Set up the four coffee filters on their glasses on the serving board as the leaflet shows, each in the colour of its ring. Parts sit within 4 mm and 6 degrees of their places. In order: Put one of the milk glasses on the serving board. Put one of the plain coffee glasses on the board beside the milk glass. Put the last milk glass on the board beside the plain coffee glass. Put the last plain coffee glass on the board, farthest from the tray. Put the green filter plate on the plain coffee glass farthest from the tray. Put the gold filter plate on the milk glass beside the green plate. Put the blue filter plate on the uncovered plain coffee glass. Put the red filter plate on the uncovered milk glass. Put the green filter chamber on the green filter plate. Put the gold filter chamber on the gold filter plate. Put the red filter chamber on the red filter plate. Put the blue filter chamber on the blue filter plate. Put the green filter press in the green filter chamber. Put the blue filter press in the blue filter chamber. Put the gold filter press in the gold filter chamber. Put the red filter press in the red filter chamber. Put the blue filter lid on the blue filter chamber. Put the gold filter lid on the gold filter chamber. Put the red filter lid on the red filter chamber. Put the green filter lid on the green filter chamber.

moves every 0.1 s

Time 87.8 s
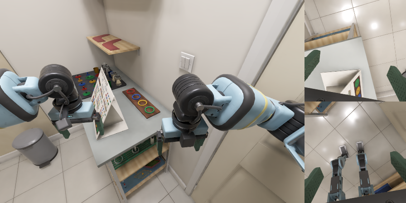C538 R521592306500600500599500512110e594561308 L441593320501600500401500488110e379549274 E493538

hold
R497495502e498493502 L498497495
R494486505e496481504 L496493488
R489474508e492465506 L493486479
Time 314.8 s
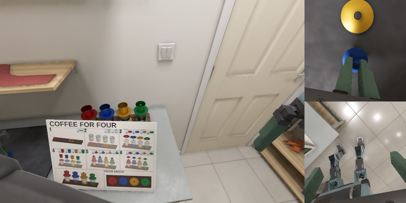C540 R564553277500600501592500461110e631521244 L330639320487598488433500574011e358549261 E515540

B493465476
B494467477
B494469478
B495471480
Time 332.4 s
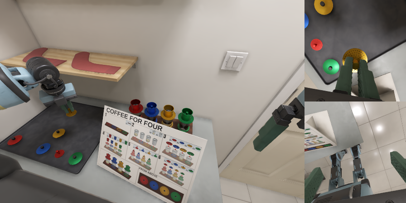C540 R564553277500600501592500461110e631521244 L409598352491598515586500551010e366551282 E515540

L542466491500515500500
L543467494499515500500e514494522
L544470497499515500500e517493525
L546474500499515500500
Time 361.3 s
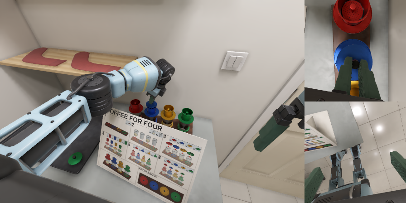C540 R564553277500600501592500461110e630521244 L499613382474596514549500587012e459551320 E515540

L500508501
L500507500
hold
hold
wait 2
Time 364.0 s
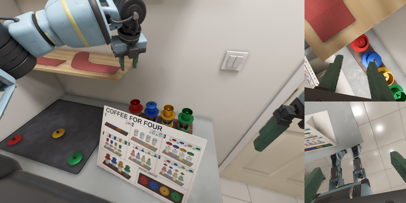C540 R564553277500600501592500461110e630521244 L474554369483592534590500544040e419521316 E515540

L453487481499512500500e447495480
L451497481498512500500e447505479
L451501482498511499500
L451505482498510499500
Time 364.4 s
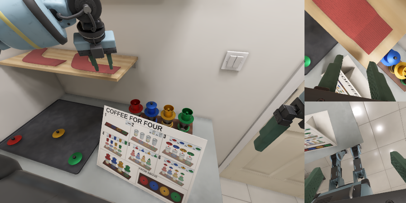C540 R564553277500600501592500461110e631521244 L453552360490593535596500527040e395521306 E515540

L451512483498509500500
L452517485497509500500
L455524488497508500500
L457529492497508500500
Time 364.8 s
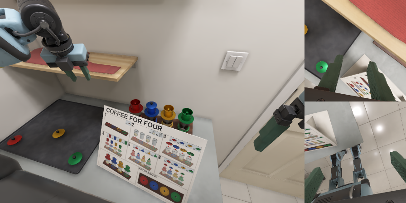C540 R564553277500600501592500461110e631521244 L432561354495594533599500514040e376531293 E515540

L459533495497507500500
L460536497498507500500
L461538498498507500500
L462538499498507500500
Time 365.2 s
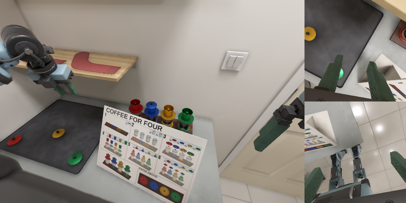C540 R564553277500600501592500461110e631521244 L414577353499595530600500503040e366540280 E515540

L463539499498506500500
L463539499498506500500
L463539500499506500500
L463540501499506500500
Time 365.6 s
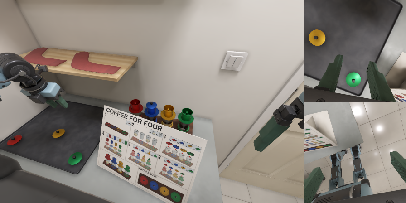C540 R564553277500600501592500461110e630521244 L398595352502596527600500493040e360546270 E515540

L464540502498506500500
L465540504497505500500
L467541507497505501500
L468542508496505501500
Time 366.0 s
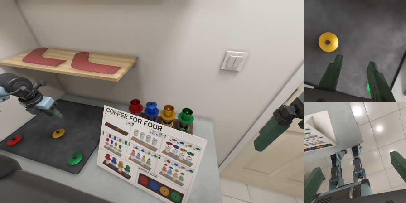C540 R564553277500600501592500461110e631521244 L382613355504597522599500485040e360548268 E515540

L469542509496504501500
L470543508497504501500
L473543507498504501500
L476542506498504500500
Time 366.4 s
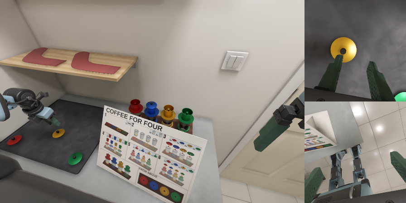C540 R564553277500600501592500461110e631521244 L371630358504598518598500479040e363550275 E515540

L481534504499504500500e509505517
L488524502
L494511501
L498504499
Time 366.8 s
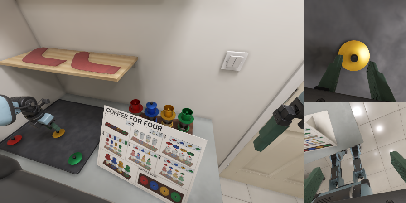C540 R564553277500600501592500461110e630521244 L364642359504599516597500476040e366552280 E515540

hold
hold
L501508501
L501516502
L500518501
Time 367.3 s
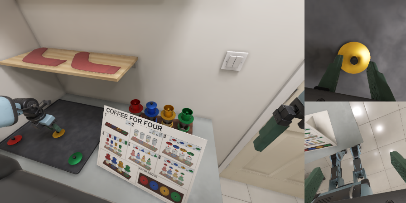C540 R564553277500600501592500461110e630521244 L365645359504599517597500476040e367554282 E515540

L499514500
L500508500
hold
hold
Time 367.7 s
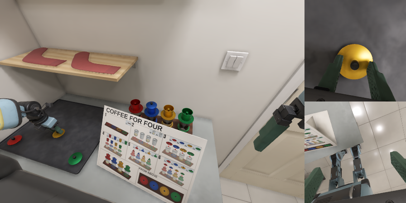C540 R564553277500600501592500461110e630521244 L364649359504598517597500476040e368555284 E515540

L500500499500500500460
hold
L500500500
hold
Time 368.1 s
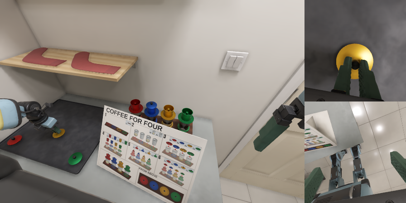C540 R564553277500600501592500461110e631521244 L364649359504598517597500476013e368555283 E515540

hold
hold
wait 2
L501491500
L503481499
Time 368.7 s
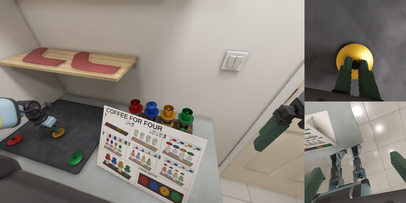C540 R564553277500600501592500461110e631521244 L365646359504598517597500476012e367555283 E515540

L511470496
L521463492500501500500
L527459490
L530460489
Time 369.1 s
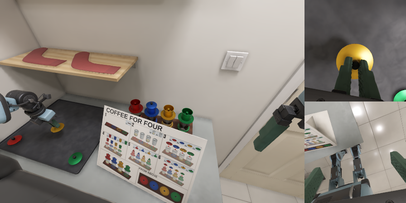C540 R564553277500600501592500461110e630521244 L374630356504598517597500475012e363550275 E515540

L532461488
L534462487
L535463486
L535464486
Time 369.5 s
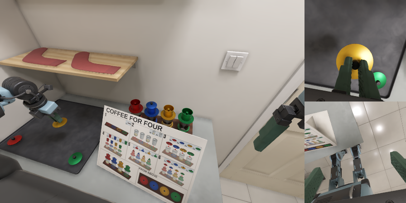C540 R564553277500600501592500461110e630521244 L389613350504598517597500475012e360548269 E515540

L536465487
L538466488
L540467490
L541469491
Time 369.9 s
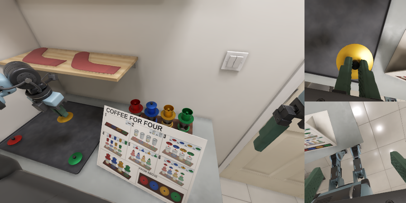C540 R564553277500600501592500461110e631521244 L406598345504598517597500475012e360546270 E515540

L543469494499501500500
L543470496e512488526
L545473498
L546475500
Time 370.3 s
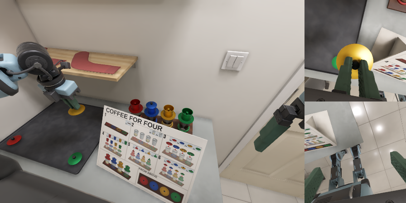C540 R564553277500600501592500461110e630521244 L423586343504599517597500474012e366541280 E515540

L548479501500501500500
L549482501
L551486502
L551489503
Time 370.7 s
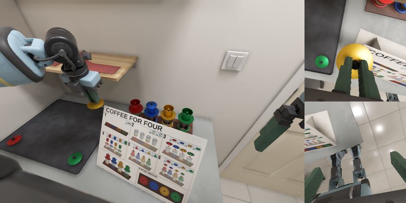C540 R564553277500600501592500461110e630521244 L448577344504599516596501474012e377536295 E515540

L552493503e535486530
L552497504e537487528
L552501506e540491527
L551506508e542495525
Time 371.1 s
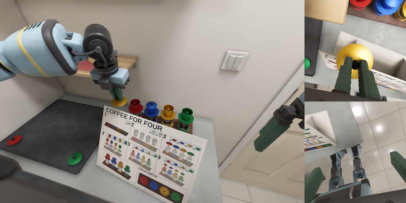C540 R564553277500600501592500461110e630521244 L468576345504599516596501474012e394531308 E515540

L550510511e543498522
L549515512e544502520
L547519514e543505517
L545522517
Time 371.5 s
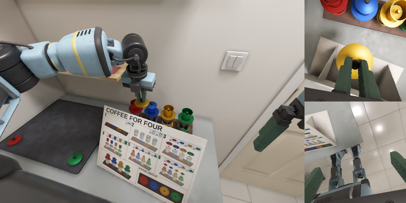C540 R564553277500600500592500461110e630521244 L490583351504599516596501474012e414531318 E515540

L542522520501500499500
L539526521
L537529522
L535531523501499500500
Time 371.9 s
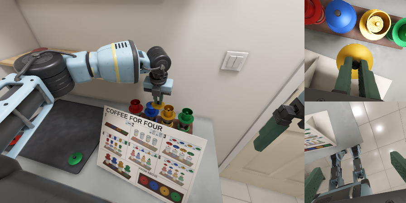C540 R564553277500600501592500461110e630521244 L510596361504599516597500474012e433537322 E515540

L533533523
L530532521
L521527516
L513519511500499499500
